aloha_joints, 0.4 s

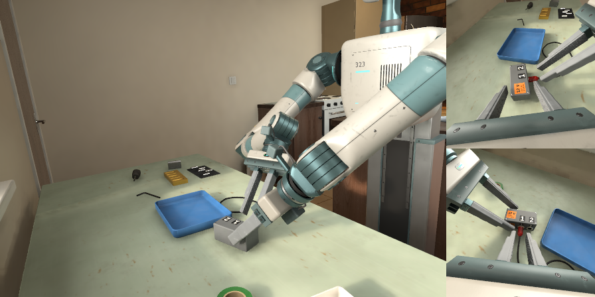R joints 45 21 -56 113 -162 90 51, 676 -49 48, 67 13 -73, 20 -98 0, 28. L joints 98 17 -138 74 2 26 -91, 738 -1 38, 13 -70 -70, -98 -19 0, 72. Torso joints 695. Camera 1128 466 380, -58 -78 -23, -79 61 -8
[1.716, 0.300, -2.401, 1.289, 0.035, 0.457, -1.584, 0.56, 0.780, 0.370, -0.974, 1.981, -2.836, 1.573, 0.888, 0.22, 0.695]

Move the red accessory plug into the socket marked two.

[1.716, 0.302, -2.398, 1.289, 0.031, 0.458, -1.580, 0.25, 0.776, 0.368, -0.976, 1.966, -2.840, 1.557, 0.885, 0.22, 0.695]
